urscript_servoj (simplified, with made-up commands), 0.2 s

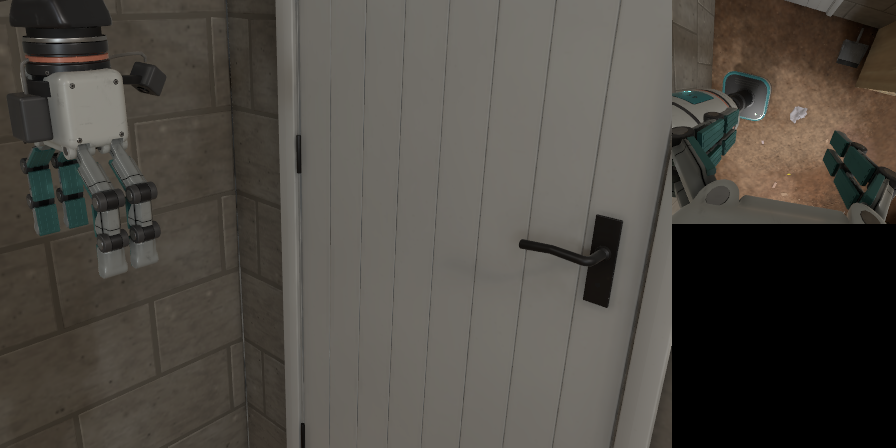R joints 62 -3 124 0 90 -62, 217 -352 1188, 0 0 -100, 0 -100 0, 120. Torso joints 233. Camera -1 -878 1406, 66 66 -35, 71 -71 1
servoj([1.0849, -0.0471, 2.1697, -0.0007, 1.5712, -1.0855])
rq_move(0)
set_torso([0.233])

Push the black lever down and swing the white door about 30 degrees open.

servoj([1.0620, -0.0097, 2.1750, 0.0242, 1.5789, -1.0188])
rq_move(30)
